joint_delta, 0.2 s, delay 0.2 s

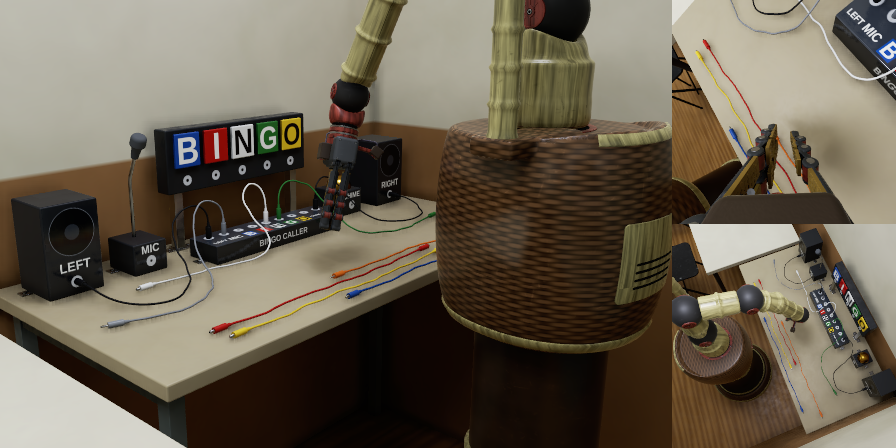R joints -4 4 87 61 32 38 -87, 472 118 893, -12 32 -94, 89 -40 -24, 20. Torso joints 393. Base. Camera -696 1089 1308, 73 -62 -27, -65 -76 0

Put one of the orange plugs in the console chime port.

R429448550547356382370500 B500500500
